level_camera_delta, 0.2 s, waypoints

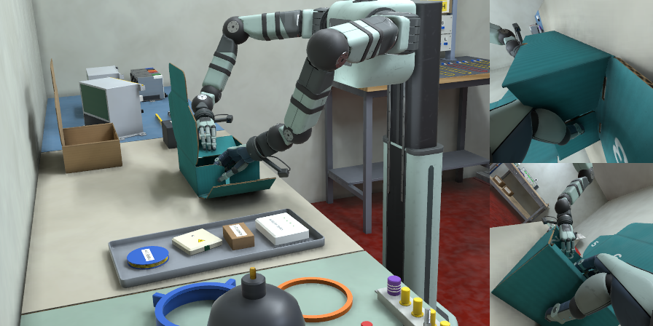R -124 483 1715, 6 87 -49, 10 -49 -86, 70, tips 12 2 106, 18 84 106, 3 84 105, -10 83 103. L -92 496 1497, -74 61 -28, 38 5 -92, 0, tips 13 -33 104, 18 -43 105, 4 -43 106, -11 -43 103. Base. Camera 537, -2 29 96, 100 5 0

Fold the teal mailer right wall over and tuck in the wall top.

R500505501510497501498t500501500i500502500m500497500r500500500 L503509498498501504501t502479491i498508496m500507496r501505498 B500500500
